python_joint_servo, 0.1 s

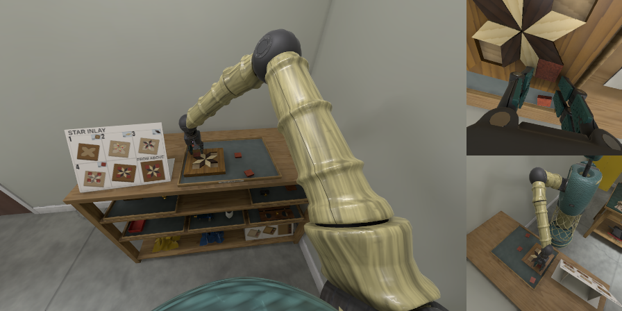R joints 124 9 30 86 114 40 -108, 916 -78 59, 36 -9 -93, 24 97 0, 49. Torso joints 611. Camera 131 -30 612, 74 -27 -62, -34 -94 0
arm.servo_j([2.161, 0.150, 0.520, 1.502, 1.982, 0.697, -1.888])
arm.gripper.move(0.049)
torso.move(0.611)

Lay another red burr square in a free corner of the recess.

arm.gripper.move(0.055)
